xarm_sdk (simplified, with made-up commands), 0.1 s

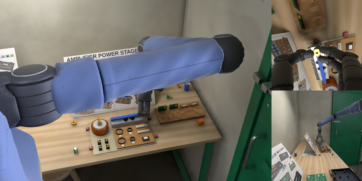R 509 -664 60, 1 0 -100, -94 33 0, 12, tips 0 -19 159, 15 16 160, -15 15 160. Base. Camera -591 -313 1180, 73 -21 -65, -27 -96 -1
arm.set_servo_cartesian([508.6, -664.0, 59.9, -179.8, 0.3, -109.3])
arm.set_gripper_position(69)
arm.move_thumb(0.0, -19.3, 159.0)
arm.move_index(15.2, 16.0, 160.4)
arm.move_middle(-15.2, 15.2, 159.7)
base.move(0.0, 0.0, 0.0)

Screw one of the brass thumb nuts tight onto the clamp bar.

arm.set_servo_cartesian([507.2, -664.2, 59.3, -180.1, 0.4, -135.2])
arm.set_gripper_position(0)
arm.move_thumb(0.0, -11.7, 154.8)
arm.move_index(15.2, 10.4, 157.8)
arm.move_middle(-15.2, 11.3, 157.4)
